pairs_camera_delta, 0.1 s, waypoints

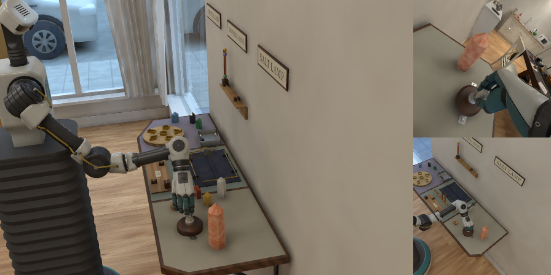R -61 253 1663, 6 89 45, 11 44 -89, 15, tips 14 32 124, 21 62 125, 4 63 125, -13 57 122, -28 60 109. Base. Camera 1049, -4 -89 -44

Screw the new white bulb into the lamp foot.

position x=+2 y=+0 z=+0 rotation rx=+1.5 ry=+27.3 rz=+14.5 grip=-14 thumb thumb_x=+3 thumb_y=+10 thumb_z=-3 index index_x=-1 index_y=-5 index_z=-2 middle middle_x=+0 middle_y=-4 middle_z=-1 ring ring_x=+0 ring_y=+0 ring_z=+0 little little_x=+0 little_y=+1 little_z=+0 | base forward=+0 left=+0 turn_left=+0.0
